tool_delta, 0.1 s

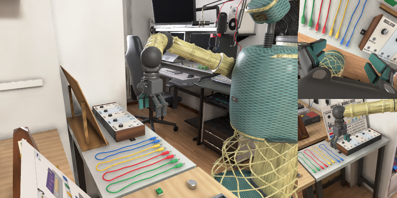R 11 334 838, 1 100 0, -59 0 81, 112. Base. Camera 471, 0 31 95, 100 1 0

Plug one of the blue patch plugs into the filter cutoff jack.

R503506504499501509500 B500500500
